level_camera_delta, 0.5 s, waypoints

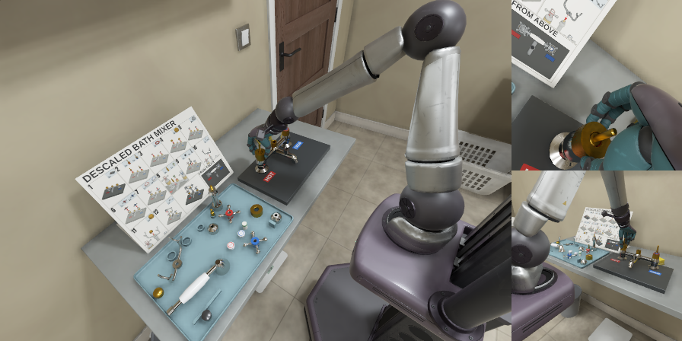R -33 579 671, 0 100 0, -77 1 64, 33, tips 12 22 124, 25 70 125, 6 70 125, -10 41 57, -21 40 52. Base. Camera 1504, -6 71 71, 100 9 0

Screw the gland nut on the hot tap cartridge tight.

R500499499501625501485t508528492i497484495m500486495r499501499l500501499 B500500500
